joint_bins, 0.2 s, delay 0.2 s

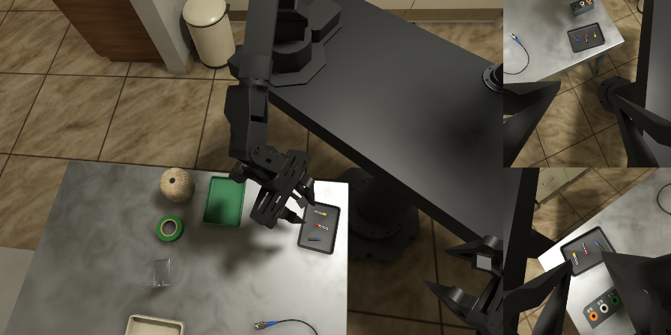R joints 32 18 99 -142 -57 -90, 391 -141 101, -11 53 -84, 98 22 1, 38. L joints 49 7 101 19 47 124, 335 86 162, 11 -48 -87, -99 4 -15, 66. Camera 513 -80 676, -19 -33 -92, -68 72 -12

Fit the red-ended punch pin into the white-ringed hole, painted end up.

128 128 127 127 128 128 146 128 128 128 128 128 128 255
